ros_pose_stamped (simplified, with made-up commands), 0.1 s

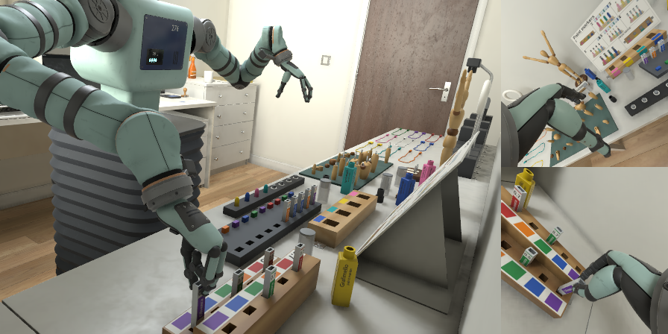R 517 -492 98, 0 -1 -100, 98 -22 0, 0, tips 14 29 104, 15 47 105, 6 38 53. L 359 330 266, 0 0 -100, -100 0 0, 81, tips 13 10 103, 18 -89 104, 3 -90 105. Base. Camera 722 -863 396, -36 89 -29, 91 40 10
right_pose: {position: {x: 0.5173, y: -0.4916, z: 0.0978}, orientation: {x: 0.781, y: 0.625, z: -0.004, w: 0.005}}
right_gripper: {position: 0.0003}
right_thumb: {thumb_x: 0.0144, thumb_y: 0.0295, thumb_z: 0.1042}
right_index: {index_x: 0.0148, index_y: 0.0471, index_z: 0.1053}
right_middle: {middle_x: 0.0057, middle_y: 0.0376, middle_z: 0.0530}
left_pose: {position: {x: 0.3591, y: 0.3302, z: 0.2665}, orientation: {x: 0.707, y: -0.707, z: 0.001, w: 0.001}}
left_gripper: {position: 0.0806}
left_thumb: {thumb_x: 0.0128, thumb_y: 0.0104, thumb_z: 0.1033}
left_index: {index_x: 0.0178, index_y: -0.0891, index_z: 0.1042}
left_middle: {middle_x: 0.0034, middle_y: -0.0896, middle_z: 0.1052}
base: {forward: 0.0000, left: 0.0000, turn_left: 0.000}

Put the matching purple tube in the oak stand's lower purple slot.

right_pose: {position: {x: 0.5163, y: -0.4914, z: 0.0972}, orientation: {x: 0.789, y: 0.614, z: -0.004, w: 0.005}}
right_gripper: {position: 0.0000}
right_thumb: {thumb_x: 0.0161, thumb_y: 0.0398, thumb_z: 0.1010}
right_index: {index_x: 0.0153, index_y: 0.0367, index_z: 0.1010}
right_middle: {middle_x: 0.0057, middle_y: 0.0376, middle_z: 0.0529}
left_pose: {position: {x: 0.3591, y: 0.3301, z: 0.2665}, orientation: {x: 0.707, y: -0.707, z: 0.001, w: 0.000}}
left_thumb: {thumb_x: 0.0127, thumb_y: 0.0103, thumb_z: 0.1033}
left_middle: {middle_x: 0.0034, middle_y: -0.0895, middle_z: 0.1052}
base: {forward: -0.0001, left: 0.0000, turn_left: 0.000}
